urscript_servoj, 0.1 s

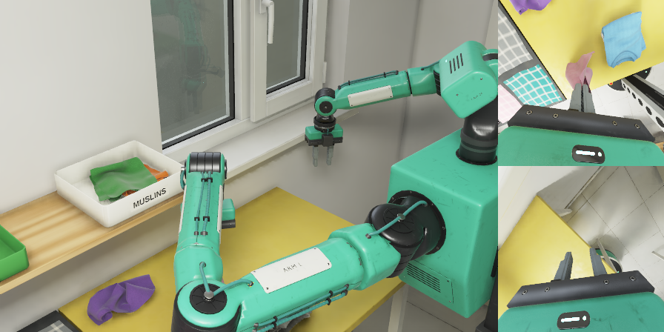R joints 100 37 -114 81 101 -73 -109, 682 -256 943, 0 0 -100, -50 -87 0, 34. L joints 109 85 -96 126 99 -99 10, 411 419 1078, -1 0 -100, -53 -85 0, 2. Torso joints 651. Base. Camera -458 1077 1907, 65 -58 -49, -67 -75 0
servoj([1.7380, 0.6460, -1.9930, 1.4203, 1.7560, -1.2712, -1.9026]) # right
rq_move(176) # right
servoj([1.8979, 1.4817, -1.6768, 2.2047, 1.7232, -1.7359, 0.1795]) # left
rq_move(251) # left
set_torso([0.651])
set_base([0.000, 0.000, 0.0000])

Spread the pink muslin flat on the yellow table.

servoj([1.7403, 0.6468, -1.9922, 1.4212, 1.7573, -1.2734, -1.9027]) # right
servoj([2.0441, 1.4308, -1.7034, 2.1572, 1.8073, -1.8138, 0.2046]) # left
rq_move(255) # left
set_torso([0.649])
set_base([0.000, 0.000, -0.0002])
